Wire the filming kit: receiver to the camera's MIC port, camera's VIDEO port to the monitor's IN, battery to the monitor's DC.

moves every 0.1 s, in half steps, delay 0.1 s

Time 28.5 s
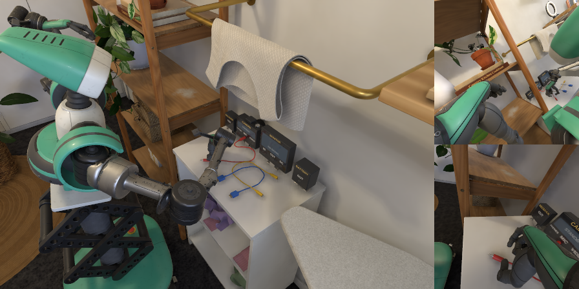C541 R488710479471596501502500600016t517525606i517569608m506544574r490540566l479539559e478656375 L367608528552585491416550479096t515512623i521394624m504394625r487393622l472396602e314660550

R498514498e501500504
hold
hold
hold
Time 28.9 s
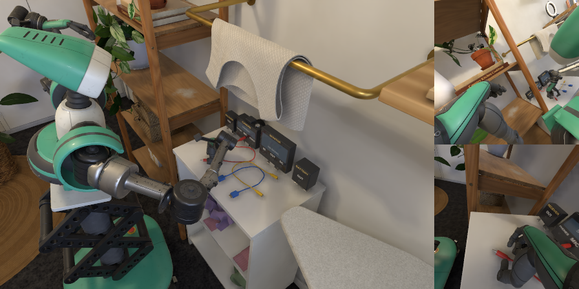C541 R487714478470596499496500600016t517525606i517569608m506544574r490540566l479539559e478657376 L367608528552585491416550479096t515512623i521394624m504394625r487393622l472396602e314660550

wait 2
R500502500500504500500
R500506498500512500500
R500510498500512500500
R500510498500506500500
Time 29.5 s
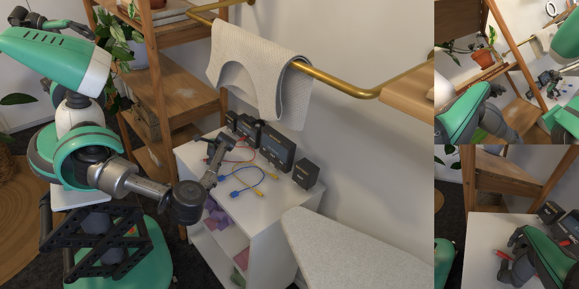C541 R487715478471596500501500600016t517525606i517569608m506544574r490540566l479539559e478657375 L367608528552585491416550479096t515512623i521394624m504394625r487393622l472396602e314660550

R498510498
R500510500
R500510500
R500510500
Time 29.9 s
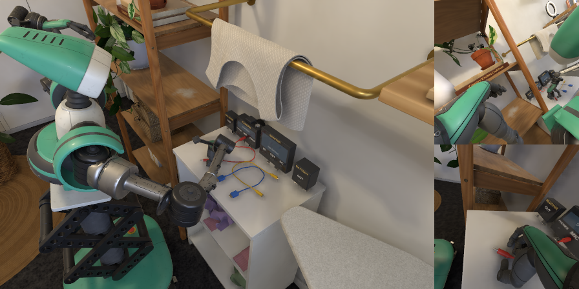C541 R487717478470596501502500600016t517525606i517569608m506544574r490540566l479539559e477658375 L367608528552585491416550479096t515512623i521394624m504394625r487393622l472396602e314660550

R500512500
R500512500
R500510500
R500500500
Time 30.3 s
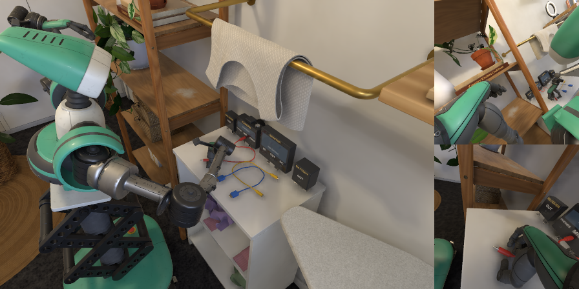C541 R487719478470596501502500600016t517525606i517568608m506544574r490540566l479539559e477659375 L367608528552585491416550479096t515512623i521394624m504394625r487393622l472396602e314660550

hold
Rt500500501
hold
hold
hold
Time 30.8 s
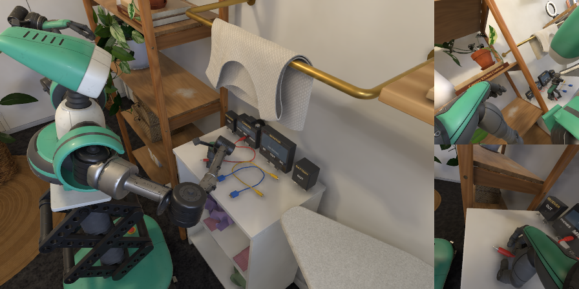C541 R487719478471596501502500600016t517525606i517569608m506544574r490540566l479539559e477659375 L367608528552585491416550479096t515512623i521394624m504394625r487393622l472396602e314660550

Rt500504500i500496500
Rt500505500i500495500
Ri500495500
Ri501495500
Ri501495500
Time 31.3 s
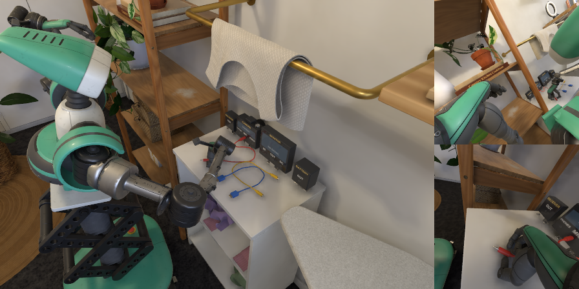C541 R487719478471596501502500600011t517528606i517565608m506544574r490540566l479539559e477659375 L367608528552585491416550479096t515512623i521394624m504394625r487393622l472396602e314660550

Rt500502500i501495500
Rt500503500i500495500
Rt500504500i500495500
Rt500504500i500495500
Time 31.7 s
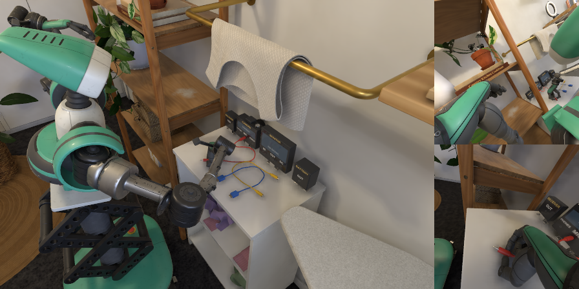C541 R487719478471596501502500600005t518531606i519559608m506544574r490540566l479539559e477659375 L367608528552585491416550479096t515512623i521394624m504394625r487393622l472396602e314660550

Rt500500499i500499500
Rt500501499i500497498m500500499r500500499l500500499
Rt501504497i501495496m500500497r500500497l500500498
Rt501506497i501494496l501500497
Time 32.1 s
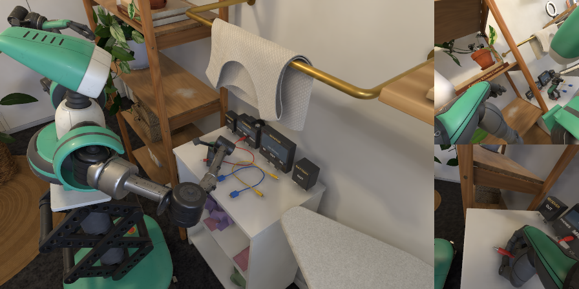C541 R487719478471596501502500600003t517532606i518557608m506544574r490540566l479539559e477659375 L367608528552585491416550479096t515512623i521394624m504394625r487393622l472396602e314660550

Ri501495497m500500497r500500497
Rt500503499i501496498m500500497r500500497l501501497
Rt500501500i501497499m500500497
Rm500500497r500500497l500500498
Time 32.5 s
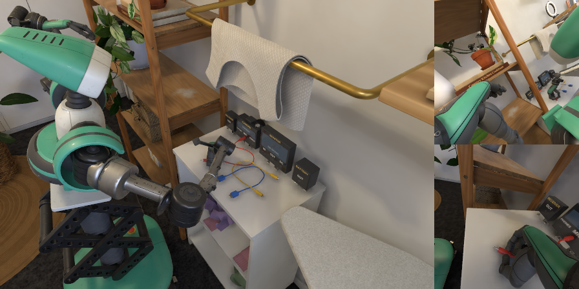C541 R487719478470596501502500600000t518534605i519556607m507544570r490540562l479539556e477659375 L367608528552585491416550479096t515512623i521394624m504394625r487393622l472396602e314660550

R500498500t500503499i501495498m500500497r500501498l500501498
R500494500t500504498i501494497m500500497r500501497
R500488500500502500500m500500497l500501498
R499476504500508500500t500505498i500493497m500500497r499501498
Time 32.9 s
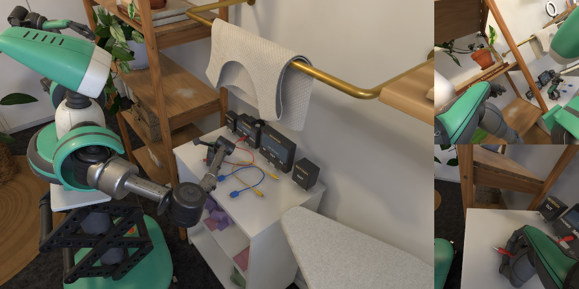C541 R487718478470596501502500600001t518534606i519556608m507544566r491541559l479540553e477659375 L367608528552585491416550479096t515512623i521394624m504394625r487393622l472396602e314660550

R500466508498518500500m500501498r499501498l500501498
R503466516494538501500i501493497m500501498
R503470524492554502500
R505474532492566502500t501506497i502493496r500501499
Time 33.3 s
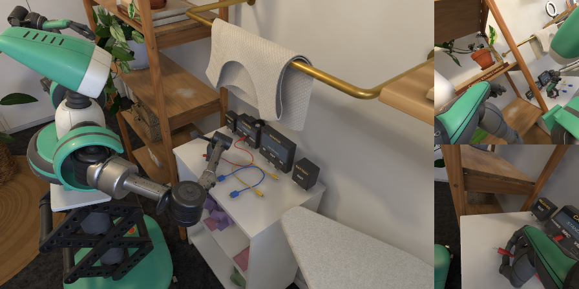C541 R487712480470595503518502598001t518534606i519556608m507545563r490542557l478542551e477656374 L367608528552585491416550479096t515512623i521394624m504394625r487393622l472396602e314660550

R503478534491572504500t501507497i502491495
R504480536491576506500t501509496i501490494
R504480536492576508500t501510495i501489493e516484544
R503480534494576510500t501511494i502489493e515486552
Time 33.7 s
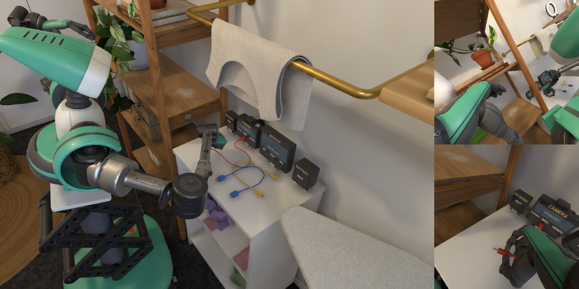C541 R488708487472595512564510577001t517534606i519555608m507545563r490543556l478542551e479652378 L367608528552585492416550479096t515512623i521394624m504394625r487393622l472396602e314660550

R503482534496576509500t502512493i503488492
R499488535496576509500
R497496533496576511500
R494504530498576511500t502512494e503504577
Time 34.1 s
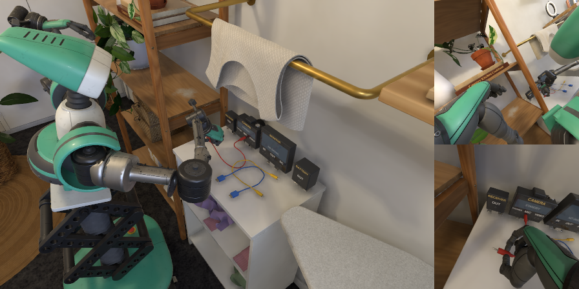C541 R489704494474594522591516537000t517535606i520555608m507545563r490543556l478542551e482650390 L367608528552585492416550479096t515512623i521394624m504394625r487393622l472396602e314660550

R494510530500576510500e499506578
R492512530500576510500e495512579
R492514528503574512500e488520578
R492512530504574509500e483520573
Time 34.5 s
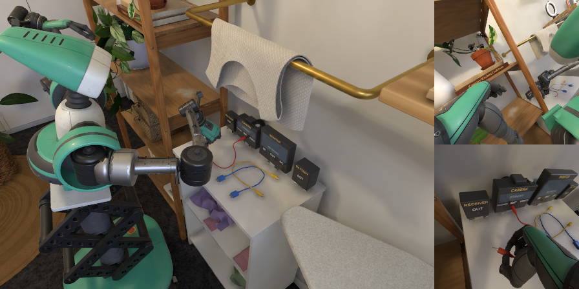C541 R488706502484593535594525475000t518535606i519555608m507545563r490543556l478542551e482652407 L367608528552585492416550479096t515512623i521394624m504394625r487393622l472396602e314660550

R492512530506572509500e479518572
R496512529506566507500e478518566
R506508529505556505500e479514556
R514506526503536503500
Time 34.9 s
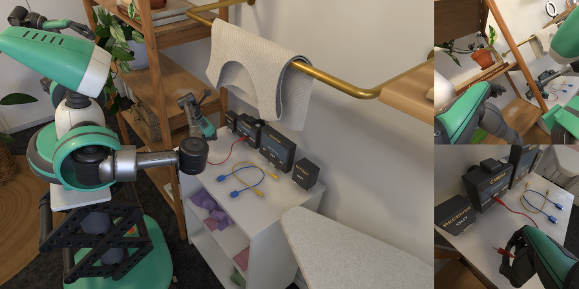C541 R487708508497591542571531437000t518535606i519555608m507545563r490543556l478542551e478656422 L367608528552585491416550479096t515512623i521394624m504394625r487393622l472396602e313660550

R519504520502518502500
R515500513t502510495i502491494
R508498507t501506498i501494497r500501499
R502498502500500500500t501505498i501495497
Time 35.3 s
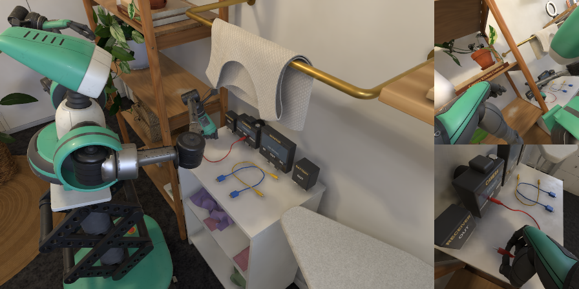C541 R491709514506590544553534423000t518535606i519555608m507545563r490543556l478542551e475657429 L367608528552585491416550479096t515512623i521394624m504394625r487393622l472396602e314660550

hold
R500500500i501494497
hold
hold
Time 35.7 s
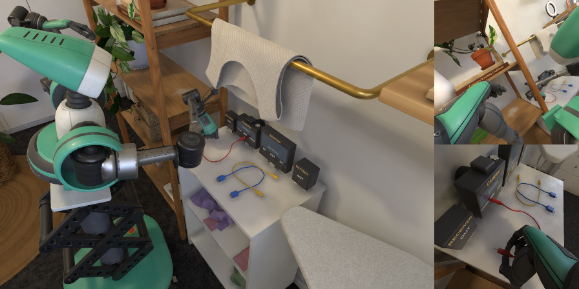C541 R492709514505590544553534423001t518534606i519555608m507545563r490543556l478542551e475657429 L367608528552585491416550479096t515512623i521394624m504394625r487393622l472396602e314660550

R507498505
R516498509
R529498518502502498500
R540498526503502495500
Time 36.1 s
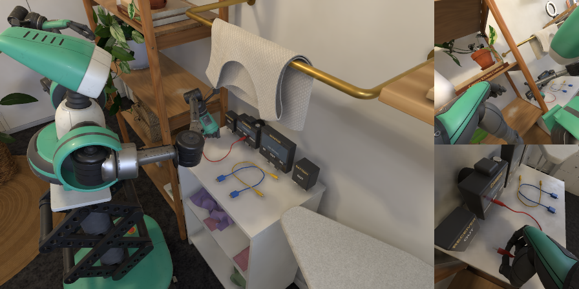C541 R493709515505590544553534423001t518534606i519555608m507545563r490543556l478542551e475657430 L367608528552585491416550479096t515512623i521394624m504394625r487393622l472396602e314660550

R543498527
R538498522502500498500t501507497i502493496
R524498517t501508496i502492495
R514498509t501507497i501493496
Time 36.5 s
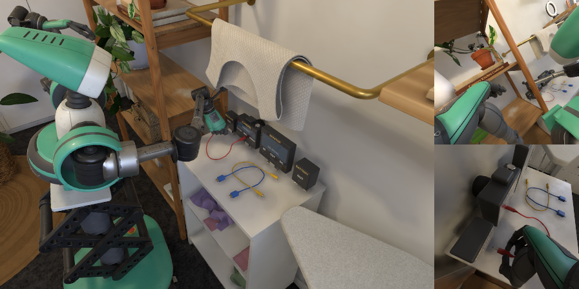C541 R503709521508589545553534423001t518534606i519555608m507545563r490543556l478542551e472656436 L367608528552585491416550479096t515512623i521394624m504394625r487393622l472396602e314660550

Rt501505498i500494497
hold
Rt501505497
hold
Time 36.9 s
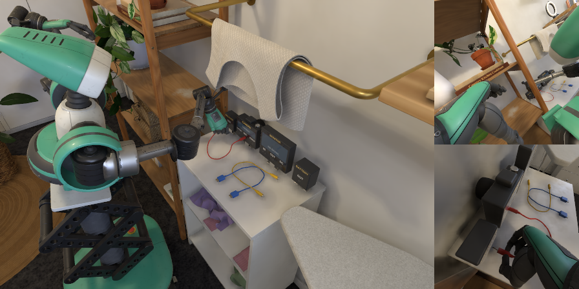C541 R504709522508589545553534423001t518534607i519555608m507545563r490543556l478542551e471655437 L367608528552585491416550479096t515512623i521394624m504394625r487393622l472396602e314660550

R500500500
R502500502
R505502503
R505500505
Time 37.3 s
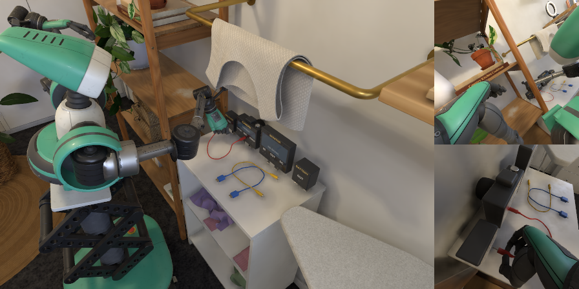C541 R504709522508589545553534423001t518534606i519555608m507545563r490543556l478542551e471655437 L367608528552585491416550479096t515512623i521394624m504394625r487393622l472396602e314660550

R505500505
R507498505
R507500505
hold
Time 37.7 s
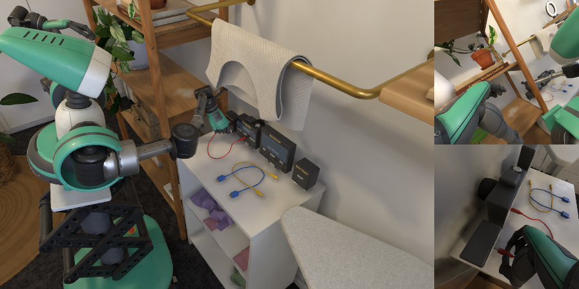C541 R505709523508589545553534423001t518534606i519555608m507545563r490543556l478542551e470655439 L367608528552585491416550479096t515512623i521394624m504394625r487393622l472396602e314660550

Rt501506497i501493496
Rt502507497
Rt502508496i502491495
R502498502t502512494i503488492m500500501r500500501
Rt503521487i504481485r500499501l500500501
